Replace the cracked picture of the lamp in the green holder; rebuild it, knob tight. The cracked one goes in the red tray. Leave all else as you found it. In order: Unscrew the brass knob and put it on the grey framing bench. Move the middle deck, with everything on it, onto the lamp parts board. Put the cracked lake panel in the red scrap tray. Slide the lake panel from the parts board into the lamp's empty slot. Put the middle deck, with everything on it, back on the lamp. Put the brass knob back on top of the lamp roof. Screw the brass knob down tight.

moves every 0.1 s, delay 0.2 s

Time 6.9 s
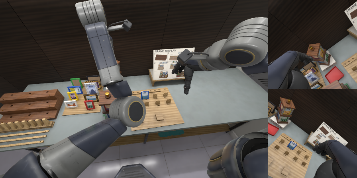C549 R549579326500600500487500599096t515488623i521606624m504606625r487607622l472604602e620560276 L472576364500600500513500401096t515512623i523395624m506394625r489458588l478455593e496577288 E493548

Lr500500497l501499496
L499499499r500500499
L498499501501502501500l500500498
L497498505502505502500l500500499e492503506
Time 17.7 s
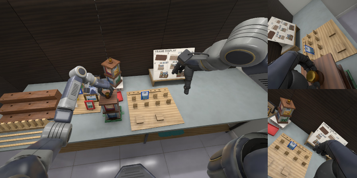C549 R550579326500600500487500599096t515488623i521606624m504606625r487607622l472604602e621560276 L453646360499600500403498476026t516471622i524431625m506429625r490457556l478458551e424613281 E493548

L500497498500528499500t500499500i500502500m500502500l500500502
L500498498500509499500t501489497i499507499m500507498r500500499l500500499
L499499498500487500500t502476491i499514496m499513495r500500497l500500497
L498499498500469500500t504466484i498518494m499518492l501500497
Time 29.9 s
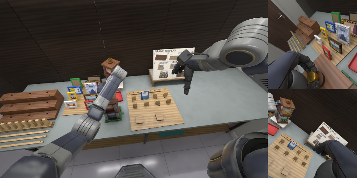C549 R549579325500600500487500599096t515488623i521606624m504606625r487607622l472604602e620560276 L453645361500600501600500491021t516468623i524434625m505431626r490457556l478459551e451614287 E493548

hold
Lt501480492i499510497m500513495
Lt500493498i500503499m500504499
L497500497500500500500t500501500i500499500m500499500
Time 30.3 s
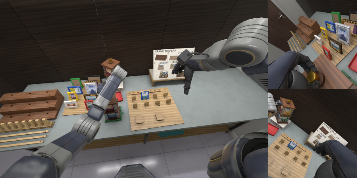C549 R549579326500600500487500599096t515488623i521606624m504606625r487607622l472604602e620560276 L454645361500600501600500491021t516468623i524434625m505431626r490457556l478459551e451614287 E493548

Lt500502500i499497500m500498500
Lt499502500i499496500m500496500
Lt498500499m500497500
L497501499500505500500i500499500m500499500
L497501499500524500500t499496499i500501500m500501500
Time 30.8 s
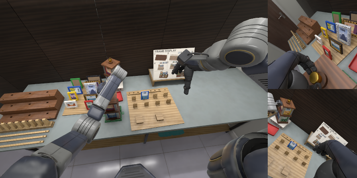C549 R549579325500600500487500599096t515488623i521606624m504606625r487607622l472604602e620560276 L454645361500600501600500492030t517475624i523431625m505429626r490457556l478459551e451614287 E493548

L498501499499544500500t499495499
L498501498499554500500
L498500498500556499500t498495499e469522468
L498500498501556499500t498495499
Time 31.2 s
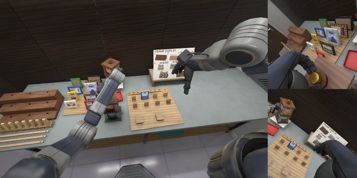C549 R549579326500600500487500599096t515488623i521606624m504606625r487607622l472604602e620560276 L453645361500600500591500459031t517475624i523430625m505428626r490457556l478459551e446619281 E493548

L500500499501556500500t499495499
L501499499501557500500
L501498499501557499500
L501498499501556499500t500499500
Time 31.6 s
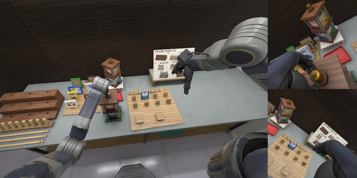C549 R550578326500600500487500599096t515488623i521606624m504606625r487607622l472604602e621560277 L453646361500600499531499405027t515471623i523430625m505429626r490457556l478459551e435627269 E493548

L500498499501556499500t501500500
L500498499502556499500t500501500i500503499
L499498499502556498500t501502500i500504499
L499498499501556498500
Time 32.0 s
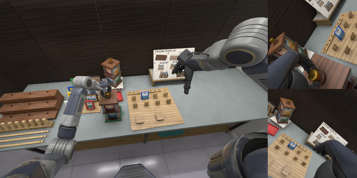C549 R550579326500600500487500599096t515488623i521606624m504606625r487607622l472604602e621560276 L453646361499600499450498413026t515470623i524429625m505429626r490457556l478459551e426624270 E493548

L500497499501554499500t499501502i500500501m501505500r500503510l501502509
L500497499501550499500i500499501m501501500
L500497499501545499500i500498500r500502509l500502507
L500497498501534499500t500499500i500502500m500503499
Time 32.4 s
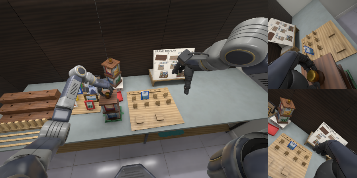C549 R550579326500600500487500599096t515488623i521606624m504606625r487607622l472604602e621560276 L453646361499600500402499478028t516472623i524430625m506429626r490458557l479459552e422610284 E493548

L499498498500517499500t501488496i499508498m500509497r500499499l500500499
L499499497500497500500t503476491i498515497m499515495r500500497l501500497
L499499497500475500500t502479492i499511497
L498499498500462499500t502479492r500500497e482536469
